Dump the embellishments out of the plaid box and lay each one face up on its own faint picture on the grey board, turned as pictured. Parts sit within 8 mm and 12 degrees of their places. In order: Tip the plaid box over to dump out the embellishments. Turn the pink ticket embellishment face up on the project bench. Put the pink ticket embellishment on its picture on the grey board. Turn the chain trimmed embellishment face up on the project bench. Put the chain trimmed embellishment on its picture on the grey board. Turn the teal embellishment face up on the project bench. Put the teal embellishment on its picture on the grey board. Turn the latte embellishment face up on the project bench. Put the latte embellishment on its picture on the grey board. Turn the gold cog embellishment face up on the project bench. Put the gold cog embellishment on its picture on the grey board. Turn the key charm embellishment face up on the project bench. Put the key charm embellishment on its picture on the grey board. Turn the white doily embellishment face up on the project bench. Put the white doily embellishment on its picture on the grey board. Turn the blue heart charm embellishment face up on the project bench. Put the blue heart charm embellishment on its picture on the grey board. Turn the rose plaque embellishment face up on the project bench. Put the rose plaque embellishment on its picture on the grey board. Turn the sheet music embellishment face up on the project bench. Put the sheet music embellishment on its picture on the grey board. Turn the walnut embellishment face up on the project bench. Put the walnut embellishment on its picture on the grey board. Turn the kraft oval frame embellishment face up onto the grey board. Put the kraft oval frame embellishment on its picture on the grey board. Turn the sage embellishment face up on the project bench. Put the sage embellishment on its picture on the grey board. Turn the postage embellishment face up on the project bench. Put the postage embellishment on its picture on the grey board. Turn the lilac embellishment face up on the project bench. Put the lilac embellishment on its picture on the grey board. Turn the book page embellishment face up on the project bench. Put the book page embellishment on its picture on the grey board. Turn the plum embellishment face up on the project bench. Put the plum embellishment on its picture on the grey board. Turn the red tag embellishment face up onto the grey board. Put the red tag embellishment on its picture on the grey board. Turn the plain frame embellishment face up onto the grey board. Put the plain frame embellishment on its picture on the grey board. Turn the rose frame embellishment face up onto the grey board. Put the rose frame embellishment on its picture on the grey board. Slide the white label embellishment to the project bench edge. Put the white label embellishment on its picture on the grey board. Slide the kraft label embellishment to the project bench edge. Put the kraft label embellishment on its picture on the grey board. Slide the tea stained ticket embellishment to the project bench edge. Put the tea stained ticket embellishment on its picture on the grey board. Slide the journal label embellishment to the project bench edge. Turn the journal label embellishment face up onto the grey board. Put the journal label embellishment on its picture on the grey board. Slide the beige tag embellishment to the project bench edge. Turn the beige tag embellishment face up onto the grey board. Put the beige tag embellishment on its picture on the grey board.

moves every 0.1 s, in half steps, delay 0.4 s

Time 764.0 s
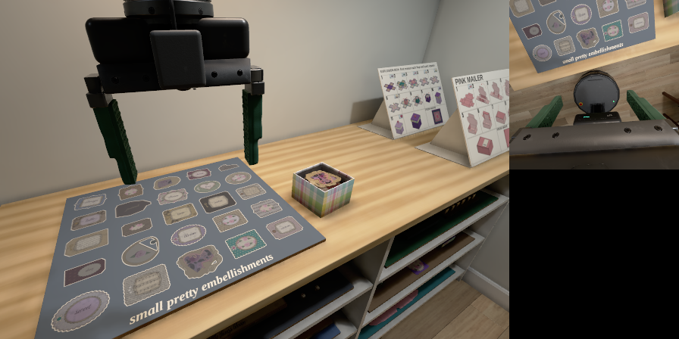C530 R484530306500600500595500531110e507437223

hold
B501497501
B505490504
B510481507
B515471510
B519463514
B523456517
B526450518
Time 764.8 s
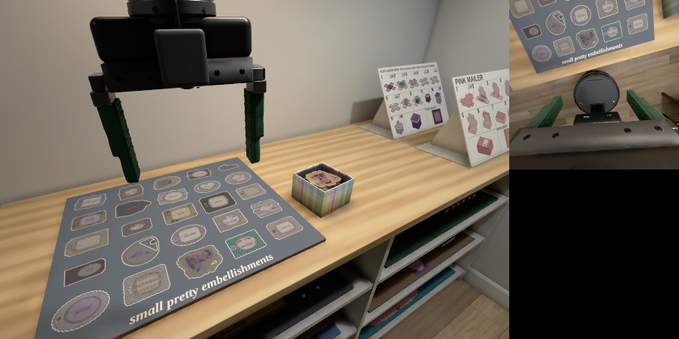C530 R485530308500600500595500531110e508437225

B529446520
R502500501 B530444521
B530443521
B530443521
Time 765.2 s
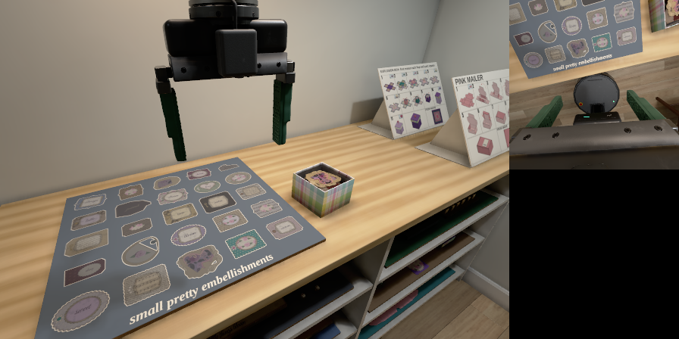C530 R494530320500600500593500536110e519437237

B529445521
B526449519
B523455517
B520462514
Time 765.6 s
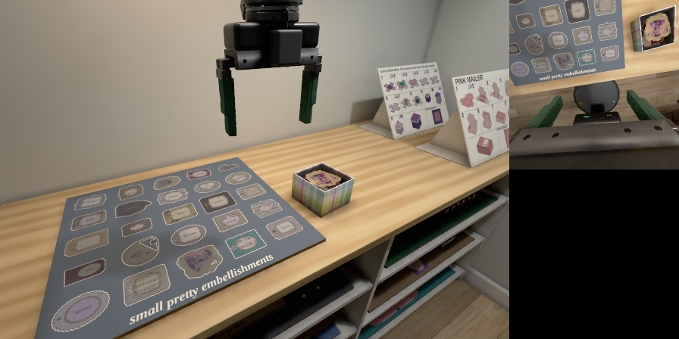C530 R506530340500600500591500542110e536437258

B516470511
B511478508
B506488505
hold
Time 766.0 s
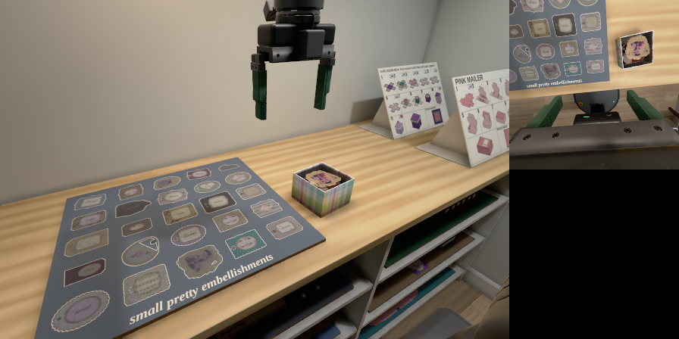C530 R516530359500600500588500547110e553437281

hold
hold
hold
hold
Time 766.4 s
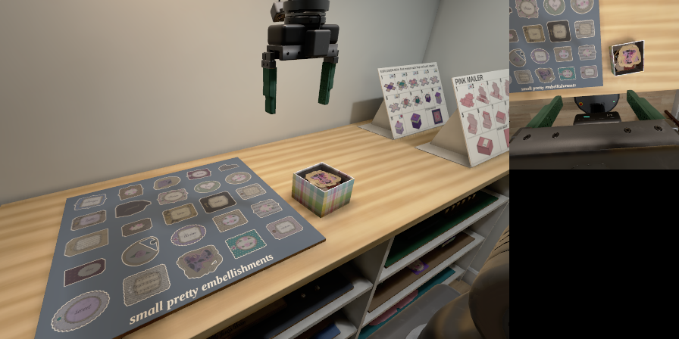C530 R519530364500600500587500549110e557437287

R506508509505488503460
R511520520510474506460
R522538537514454513460
R530552552520436520500
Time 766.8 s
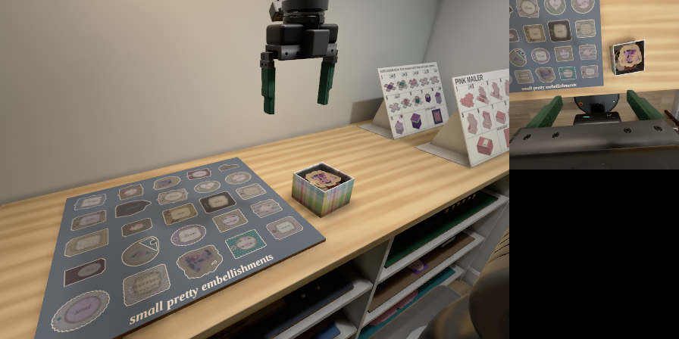C530 R518530363500600500587500549110e557437286

R534556557521430523460
R533554555517432524460
R533554555513432526460
R531552554511432526460
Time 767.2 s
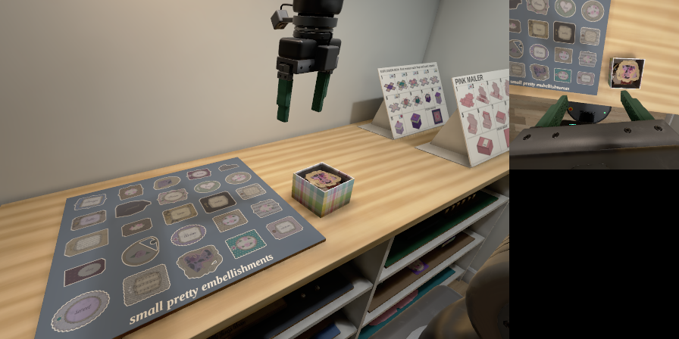C530 R522537369491599507571501570079e557437287

R531554556507432527500
R532562560502426531462
R535570563499422533500
R534574559494424533500
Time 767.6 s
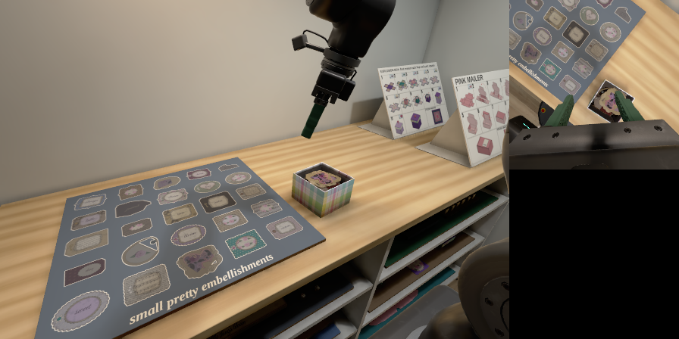C530 R530550383465593506520501598054e555440305

R529572548493434527500
R518558530494458516500
R509538512496480507500
R502516499
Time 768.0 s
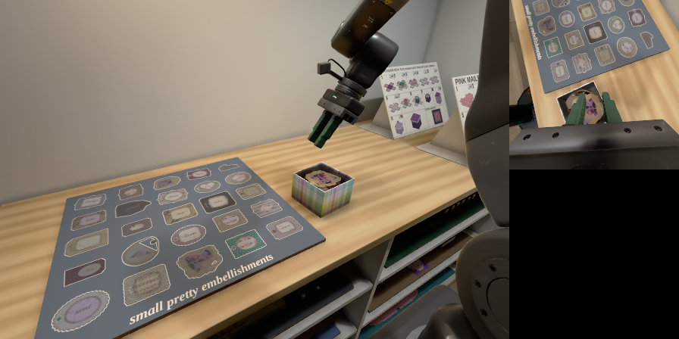C530 R536564396448584483470501595017e558450331

R499504498502498499500
hold
hold
hold
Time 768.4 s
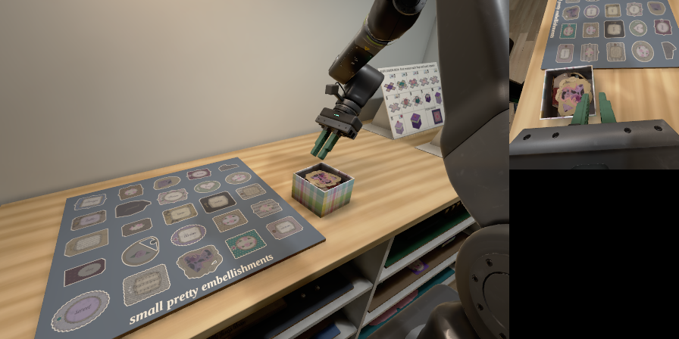C530 R540575402446576464445500583016e560466354

hold
R499496496
hold
R497498497
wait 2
R499500496
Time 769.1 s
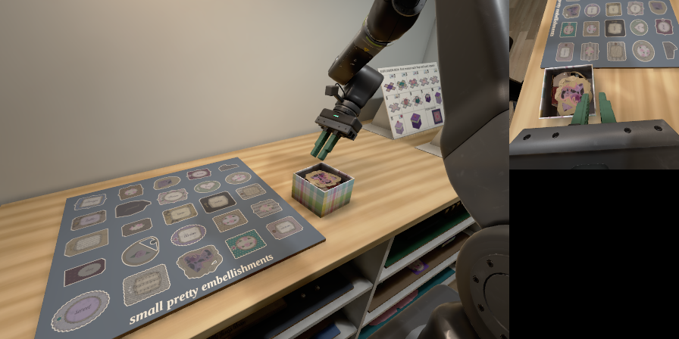C530 R540575402447577464444500583016e560467354

R499516496
R497530497
R497532497
R499524496
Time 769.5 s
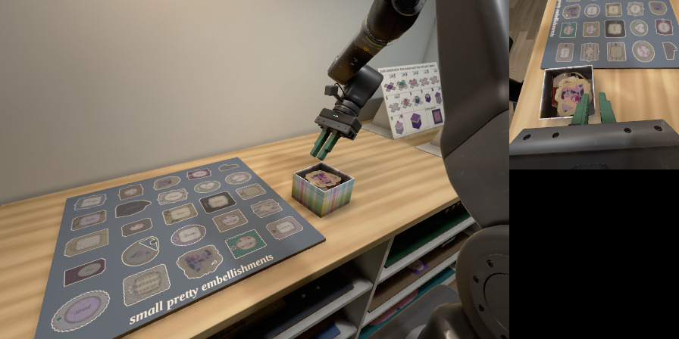C530 R540575402447577464444500583016e560467354

R499512498
hold
hold
R499498496500500500484
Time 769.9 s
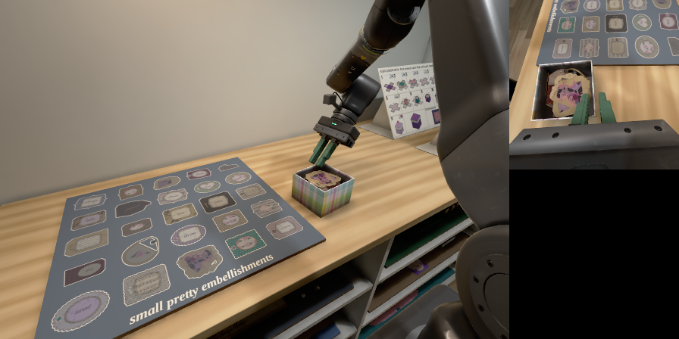C530 R540582401447577464444500583016e560470357

hold
R499498498
hold
hold
hold
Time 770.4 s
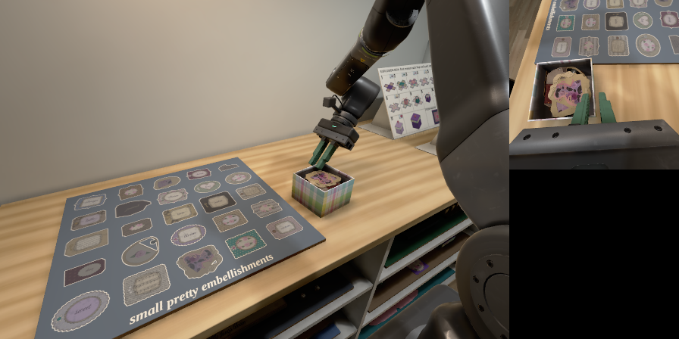C530 R540582401447577464444500583016e560470357

R499496498
R499486498
R499476496
R499472496
R499472498
R499482498
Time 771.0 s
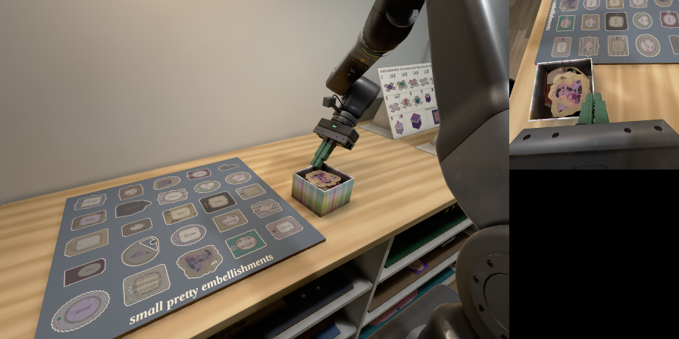C530 R540582402447577464444500583002e560470357

hold
hold
R513494511503500495500
R528488526507500488500
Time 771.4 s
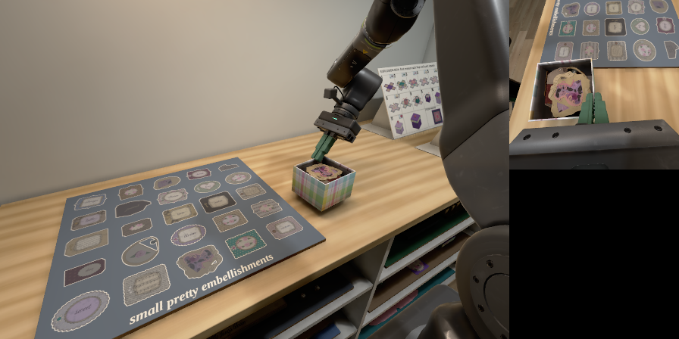C530 R540576401447577464444500583002e560467354

R545484546511502480500
R560480561516504475500
R568478567519504472500
R570478568519502470500
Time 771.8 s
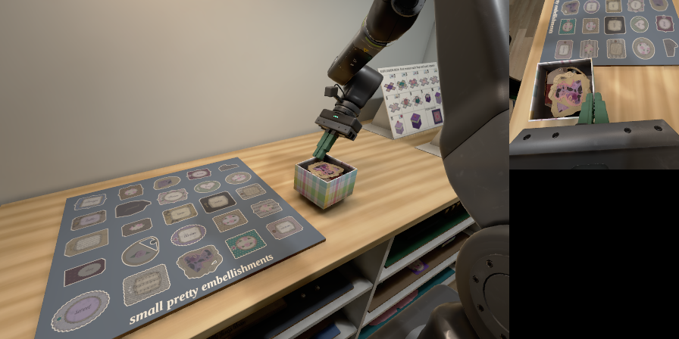C530 R543575404450580466444500583002e560467354

R570478570519502470500
R570478570519504470500
R570478570518504468500
R569478571518502468500
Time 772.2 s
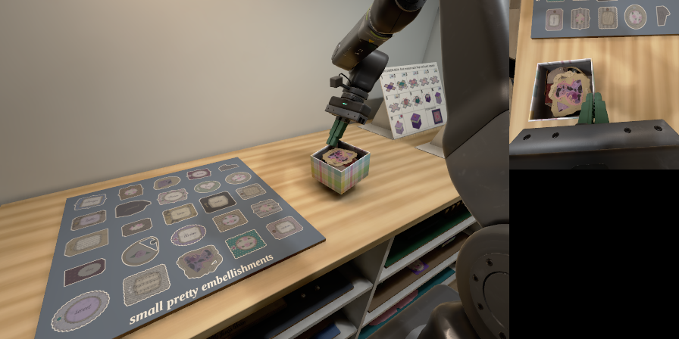C530 R555571417465591477446500584002e561466354

R568478569519502470500
R570478568519504470500
R570478570518504468500
R569478571518502468500
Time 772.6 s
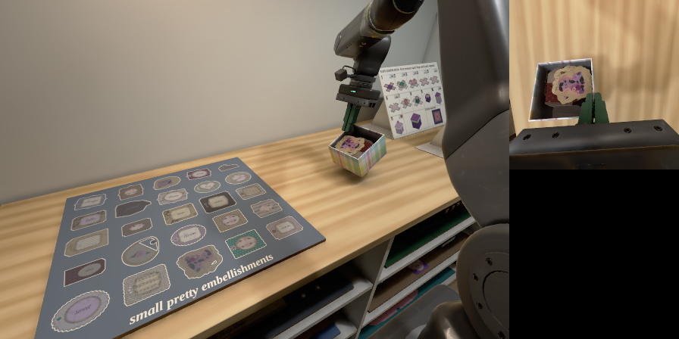C530 R573566435489599493448501585002e562469357

R570478570518502468500
R570478570518504468500
R565478565518502468500
R557480559520502468500
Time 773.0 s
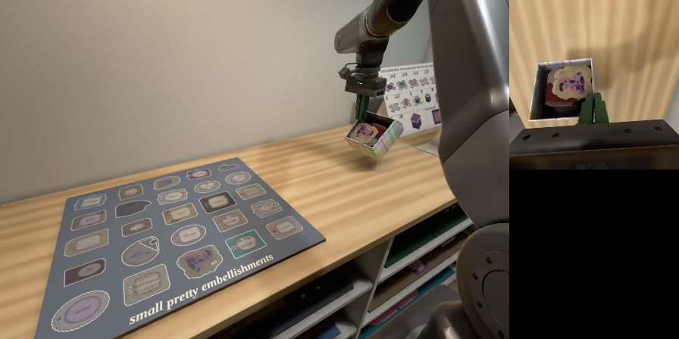C530 R586562450509599505450501586002e563473360

R537482540520502466500
R516488521518502466500
R497488505516500469500
R486492493515500471500
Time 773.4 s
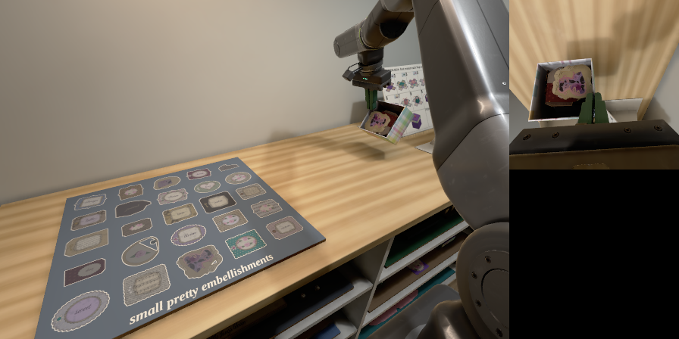C530 R603558467535592519452500588002e564482367

R478494487516500473500
R473498484514500476500
R466498480511500478500
R458502476511500478500
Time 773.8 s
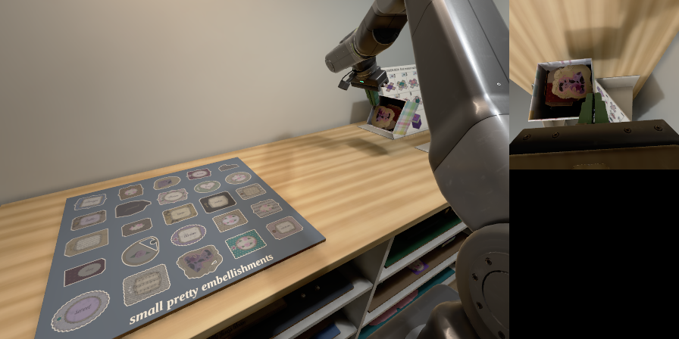C530 R603556469556577530452500588002e560480366

R456502474511500480500
R458502474509500481500
R458502474509500481500
R456502474509500481500
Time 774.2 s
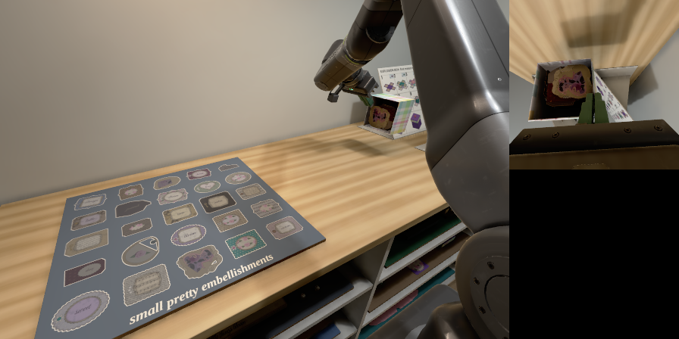C530 R596556465568563537452500588002e555477363

R456502474511500480500
R458502474511500480500
R458502474509500481500
R458502474509500481500
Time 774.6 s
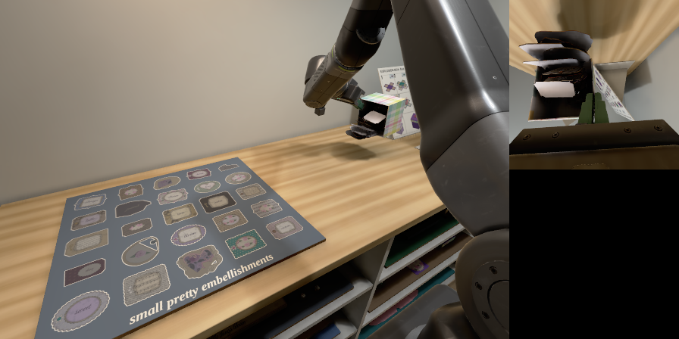C530 R588557461575551541452500588002e551476362

R458502474509500481500
R458502474511500480500
R458504474511500480500
R458504474509502481500
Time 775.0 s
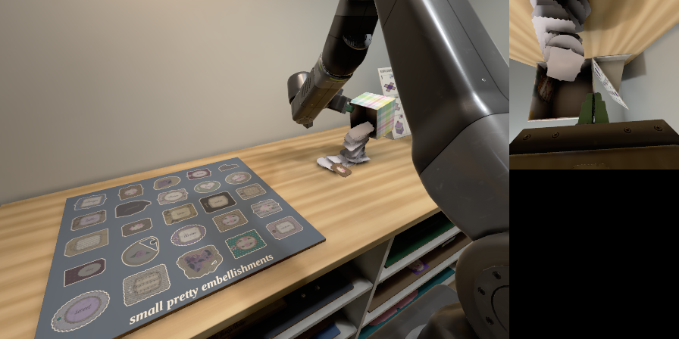C530 R578558456582536545452500588002e544477362

R458502474509502481500
R458502476511500480500
R458502476511500480500
R458504474509500481500
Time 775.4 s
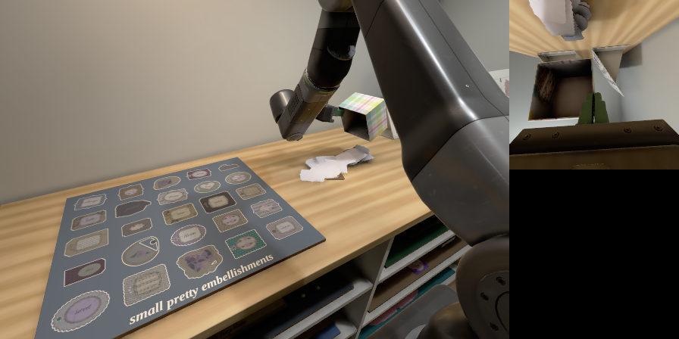C530 R568559450586520547452500588002e538480363

R458502474509500481500
R458502476509500481500
R463502479510500483500
R470502481509500485500
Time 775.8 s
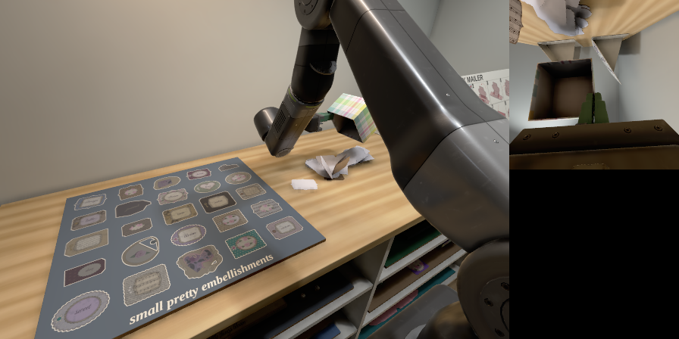C530 R558560444588502548452500588002e528488365

R484500488
hold
hold
hold
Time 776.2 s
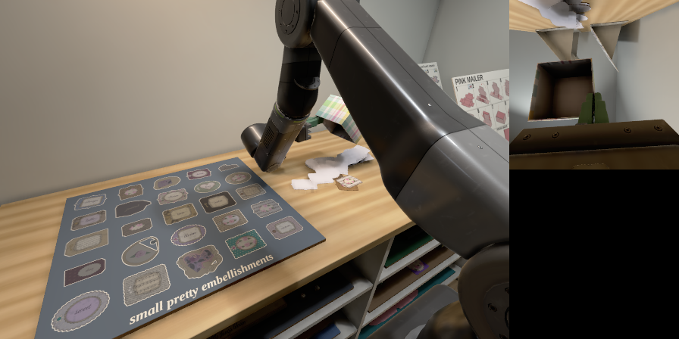C530 R549561440587487548452500588002e522494366

hold
hold
R502498499
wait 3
R501498487493500512500
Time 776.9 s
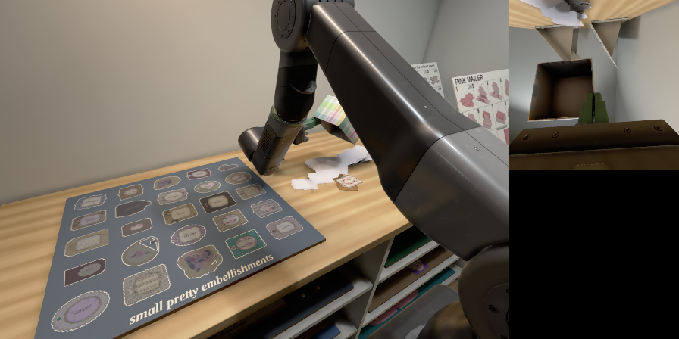C530 R549561439587486548452500588002e522494366

R498500476484500527500
R495498464478498541500
R495498458472498551500
R494498456469498554500
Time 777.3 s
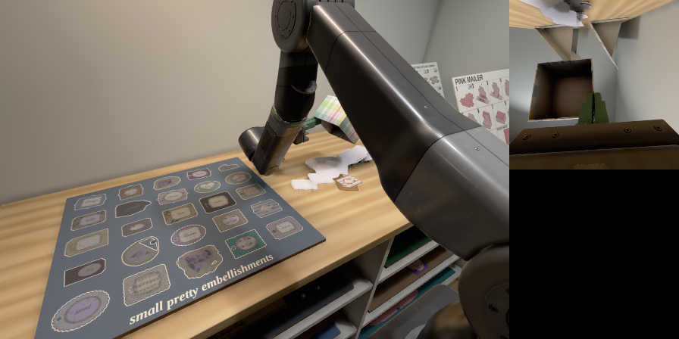C530 R549561439587488548452500588002e522494366

R494500456469498556500
R494500456469498556500
R496498455467498554500
R496498455467498554500
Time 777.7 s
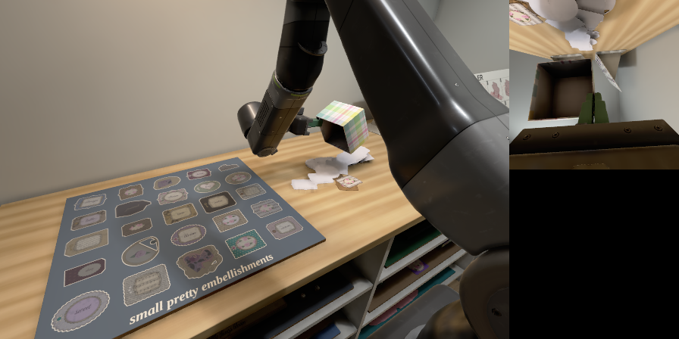C530 R548561431582531547450500587002e524473350

R494498454467498554500
R494498454466498552500
R494500456466498552500
R494502456466498552500
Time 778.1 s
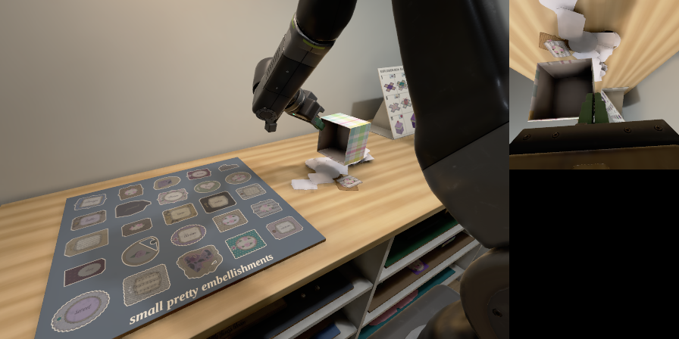C530 R547561421559573535449500586002e534457336

R494502454467498554500
R494504454465498555500
R494508454464498553500
R494514454463498553500
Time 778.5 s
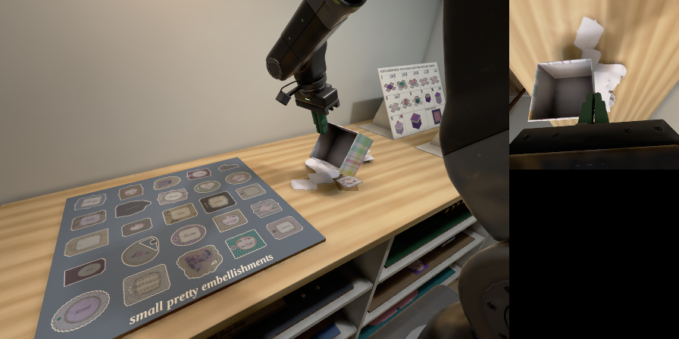C530 R545561412523596514447500585002e543451329

R493518452463498553500
R494530454464496553500
R494544456466496551500
R497564466472498536500
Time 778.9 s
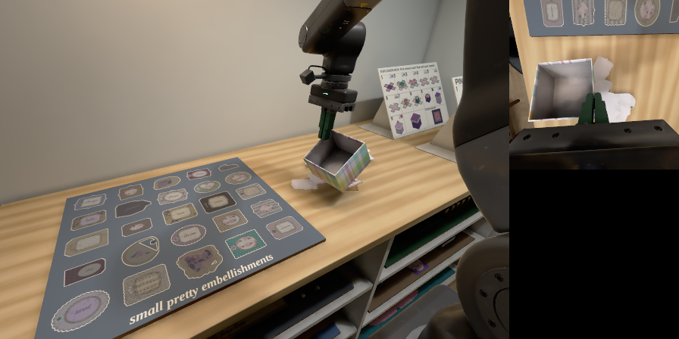C530 R544563403487599492446500584002e550451331

R498572478483500521500
R498554486492500510500
R500530492
R501514496
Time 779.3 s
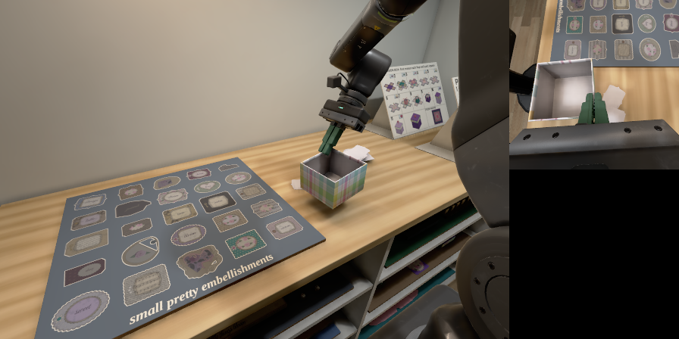C530 R542573394450580467444500583002e560460347

R501510498500500500512
hold
hold
hold
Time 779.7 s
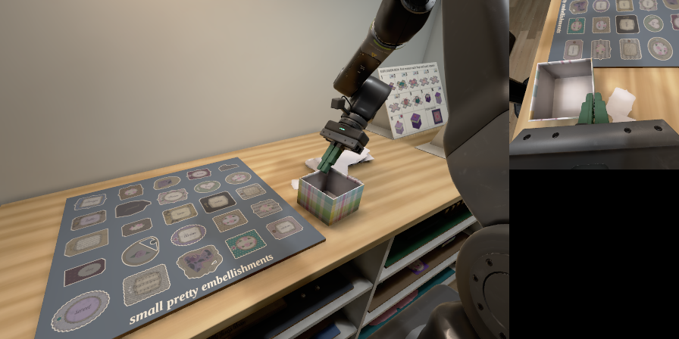C530 R542581393446577464444500583002e561466353

hold
hold
hold
hold
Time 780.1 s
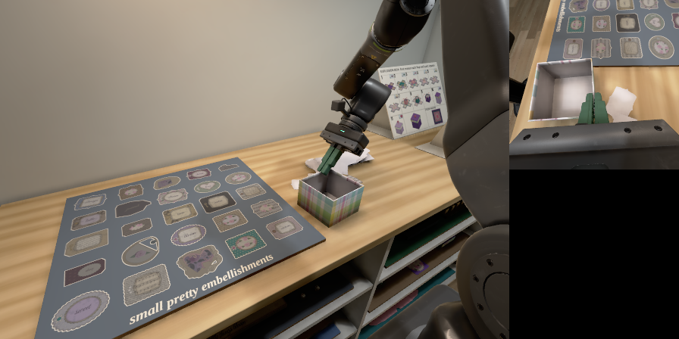C530 R542582393446576464444500583014e561466354

hold
hold
R497498497
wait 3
R499482498
R497464497501500498540
R490450492507500488540
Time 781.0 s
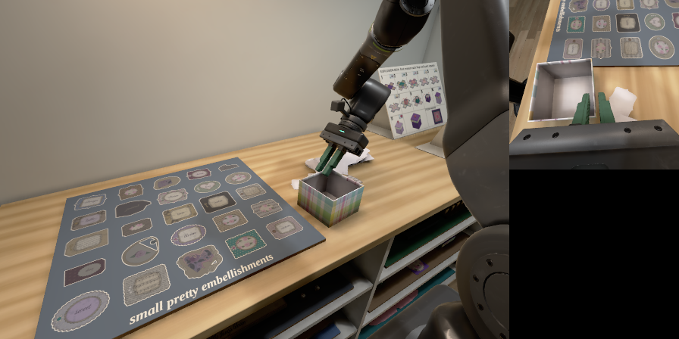C530 R542582393446576464444500583014e561466353

R479446485515500477540
R465462478524500465540
R456482474531500452540
R451492472534500448533
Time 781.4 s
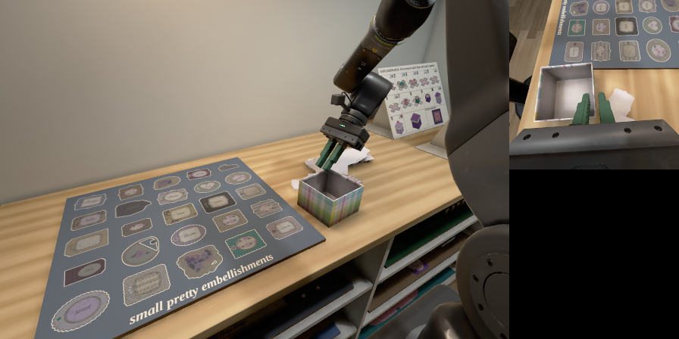C530 R542577392448578465444500583014e561464351

R453498473532500450500
R465504478527498462500
R477510485518498474500
R490508492509500487500
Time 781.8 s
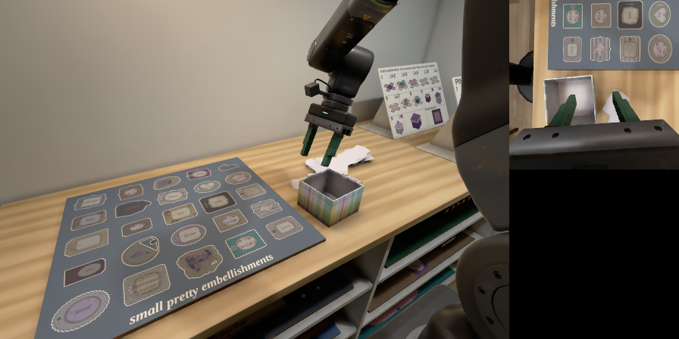C530 R532570387479597485445501583081e548449328

hold
hold
hold
hold
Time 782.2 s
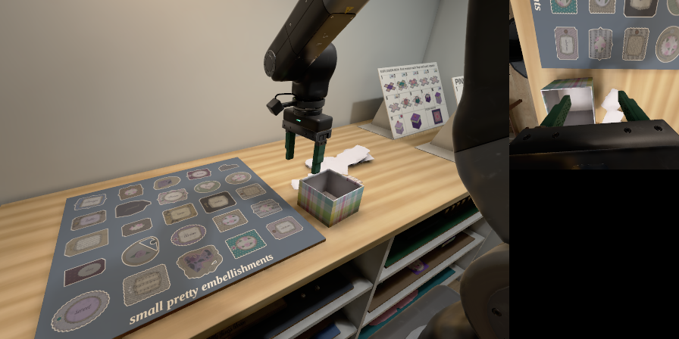C530 R527572384500600500444500583080e541447321

hold
hold
hold
R502500499
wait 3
R509490510498506507481
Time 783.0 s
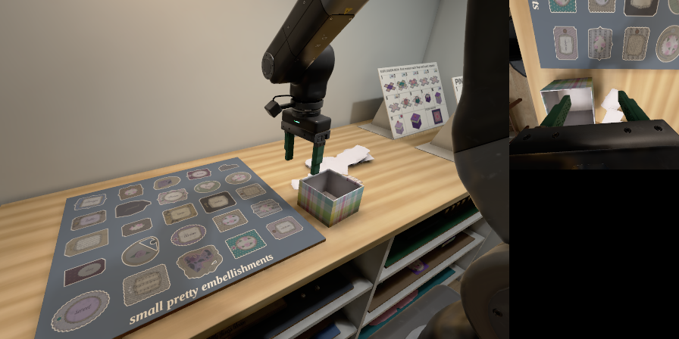C530 R527572384500600500444500583080e541447321

R519484526494512518500
R539488554490522532500
R554496579487532545500
R565506595490536554500
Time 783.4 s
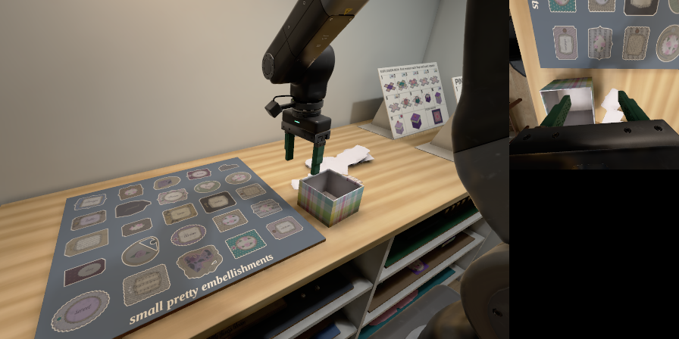C530 R527572384500600499444500583080e541447321

R564522593492534556500
R548558570497526544500
R528588542499516527500
R511580518501508512500
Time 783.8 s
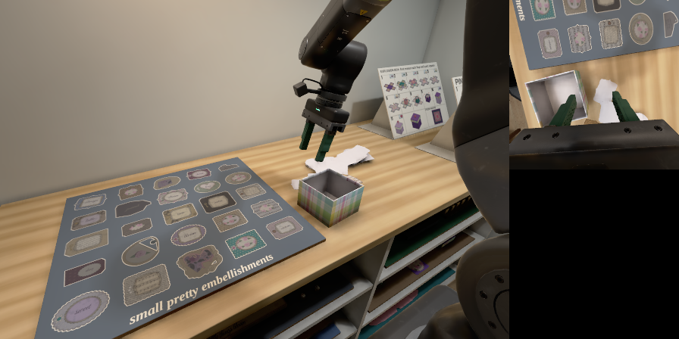C530 R536570399471596494463494593061e549450330

R503554503
R500526494
hold
hold
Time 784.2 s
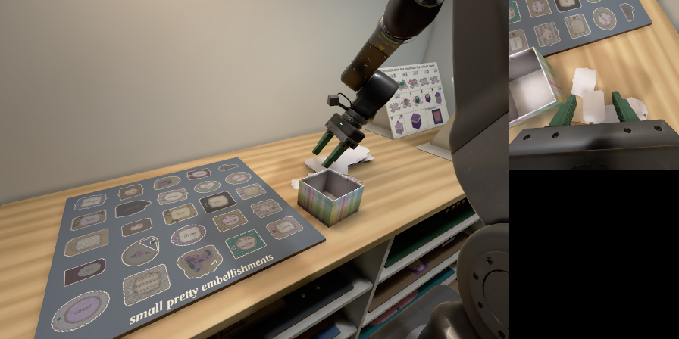C530 R546586413444583499482489598061e564466353

hold
hold
hold
R498498499
